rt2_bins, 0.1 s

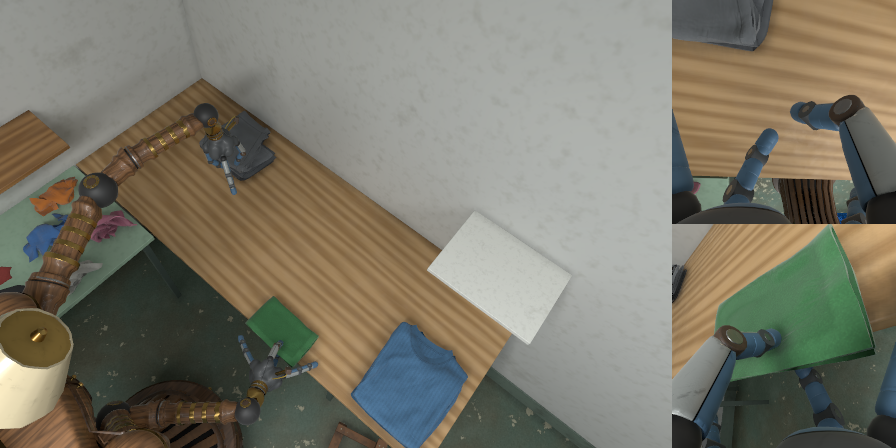R 560 -173 812, 82 33 -48, -44 -18 -88, 24, tips 0 -18 180, 146 0 158, -1 26 181, -145 0 158. L 918 418 1051, 12 -8 -99, 80 -58 14, 28, tips 0 24 179, 146 0 157, 0 -23 178, -146 0 158. Base. Camera 303 -539 2520, 41 28 -87, 65 -76 6

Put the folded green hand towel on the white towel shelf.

0 127 128 128 128 128 128 249 128 130 128 128 128 128 128 128 128 128 128 128 128 128 128 128 128 128 219 128 128 128 128 128 128 128 128 128 128 128 128 128 128 128
